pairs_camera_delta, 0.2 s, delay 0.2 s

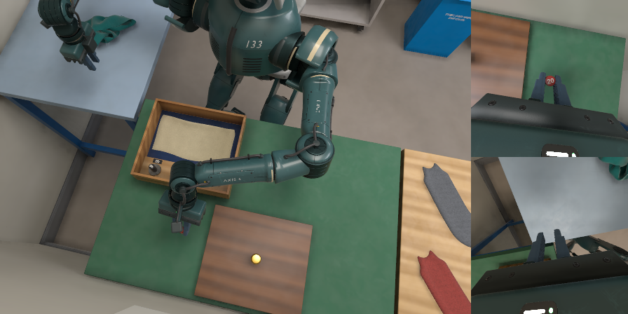R -447 -295 958, 0 32 95, 20 -93 31, 20. L -148 198 836, -14 73 67, -96 -28 10, 17. Base. Camera 961, 0 -32 -95

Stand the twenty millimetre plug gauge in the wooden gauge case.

R: position x=+0 y=+0 z=+0 | L: position x=+38 y=-71 z=-14 rotation rx=-0.2 ry=-0.4 rz=-2.1 grip=-17 | base forward=+0 left=+0 turn_left=+0.0
